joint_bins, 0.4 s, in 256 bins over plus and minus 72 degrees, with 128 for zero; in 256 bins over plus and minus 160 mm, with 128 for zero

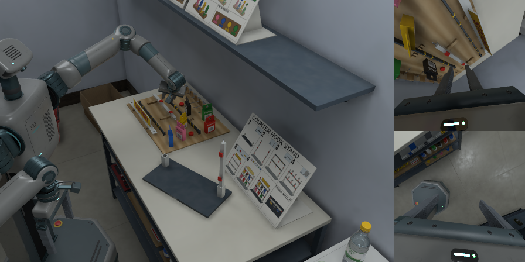R joints 103 83 -78 137 -70 105 -123, 353 -408 1014, 0 0 -100, 0 -100 0, 128. L joints 115 57 -135 99 -98 102 128, 507 588 904, -30 58 -75, -95 -11 29, 37. Torso joints 635. Base. Camera 876 -1140 1999, -10 80 -60, 99 12 0

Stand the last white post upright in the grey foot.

128 128 128 128 128 128 128 255 121 135 130 121 121 128 148 74 128 128 128 128
